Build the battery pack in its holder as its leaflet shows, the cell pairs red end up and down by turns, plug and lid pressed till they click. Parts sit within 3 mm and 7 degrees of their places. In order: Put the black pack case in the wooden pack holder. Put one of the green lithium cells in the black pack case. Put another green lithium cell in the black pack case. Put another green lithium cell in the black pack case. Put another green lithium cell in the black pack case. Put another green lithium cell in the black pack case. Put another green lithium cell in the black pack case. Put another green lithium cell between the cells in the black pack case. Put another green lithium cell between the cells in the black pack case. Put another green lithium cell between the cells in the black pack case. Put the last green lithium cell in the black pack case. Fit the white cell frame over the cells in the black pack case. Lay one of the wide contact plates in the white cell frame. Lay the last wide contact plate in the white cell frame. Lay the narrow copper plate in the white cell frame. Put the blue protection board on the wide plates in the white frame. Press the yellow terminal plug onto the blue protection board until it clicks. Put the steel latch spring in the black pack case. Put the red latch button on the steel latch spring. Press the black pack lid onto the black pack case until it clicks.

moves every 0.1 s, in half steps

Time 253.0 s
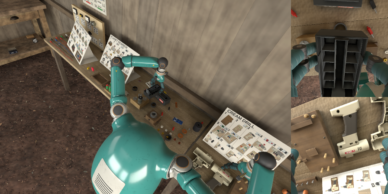C547 R641714317500600500448500585126t500425646i512574647m488574647e607688259 L546720478500600500563500422064t500542645i512461646m488462647e469673477

L402500540500456500500e411526486
L401500539500456503500
L401500539500456503500
L404500539500456500500
L404500539500456500500
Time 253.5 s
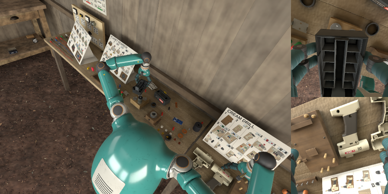C547 R641714317500600500448500585126t500425646i512574647m488574647e607688259 L516720490501600500591499459064t500542645i512461646m488462647e446682472

L402500540500456503500
L402500540500456503500
L402498540500456500500
L402498540500456500500
L402500540501456502500
